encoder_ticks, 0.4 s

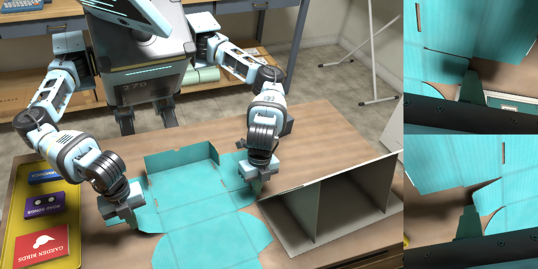R joints 123 26 -80 65 86 -85 38, 684 -178 41, 14 15 -98, -1 99 15, 0. L joints 120 26 -80 65 78 -89 38, 684 203 13, 14 -1 -99, 0 100 -1, 0. Torso joints 280. Base. Camera 1186 -168 815, -68 26 -68, 34 94 1
3445,2348,1135,2787,3028,1076,2485,0,3414,2345,1138,2790,2934,1040,2485,0,280,0,0,2048

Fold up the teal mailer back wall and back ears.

3459,2277,1140,2755,3045,1078,2517,0,3405,2344,1138,2788,2936,1049,2481,0,284,0,0,2049
